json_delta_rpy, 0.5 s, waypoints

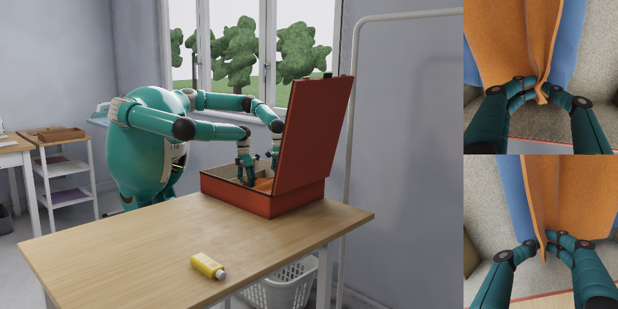R 482 10 74, 9 -4 -99, 91 -39 10, 0, tips 0 -4 144, 12 13 145, -12 13 145. L 569 200 76, 11 -4 -99, -91 41 -12, 5, tips 0 10 144, 12 -13 144, -12 -12 144. Base. Camera 1183 -1424 624, -46 85 -25, 88 47 -1

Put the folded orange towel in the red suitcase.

{"right": {"position": {"x": -11.7, "y": 4.7, "z": -11.4}, "thumb": {"thumb_x": 0.0, "thumb_y": 22.9, "thumb_z": -14.8}, "index": {"index_x": 0.0, "index_y": -18.2, "index_z": -8.0}, "middle": {"middle_x": 0.0, "middle_y": -17.6, "middle_z": -8.3}}, "left": {"position": {"x": -11.3, "y": 3.9, "z": -10.7}, "rotation": {"roll": 0.1, "pitch": 0.1, "yaw": -0.1}, "grip": 0.00, "thumb": {"thumb_x": 0.0, "thumb_y": -24.0, "thumb_z": -14.3}, "index": {"index_x": 0.0, "index_y": 17.3, "index_z": -7.3}, "middle": {"middle_x": 0.0, "middle_y": 15.6, "middle_z": -6.4}}, "base": {"forward": -0.1, "left": -0.2, "turn_left": 0.0}}
